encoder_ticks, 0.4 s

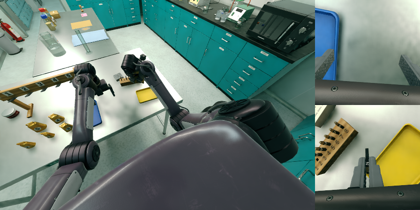R joints 26 5 -6 98 -38 -106 101, 593 -222 102, 36 -27 -89, -84 -51 -18, 5. L joints 46 -15 -15 57 1 -104 20, 625 17 53, 0 1 -100, 1 -100 -1, 110. Torso joints 704. Camera 115 -40 582, 45 -31 -84, -56 -83 0
2346,2108,1977,3161,1616,838,3196,5,2566,1880,1873,2695,2060,864,2281,110,704

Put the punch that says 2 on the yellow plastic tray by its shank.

2242,2233,1913,3296,1546,904,3196,0,2566,1878,1882,2694,2058,864,2274,110,704
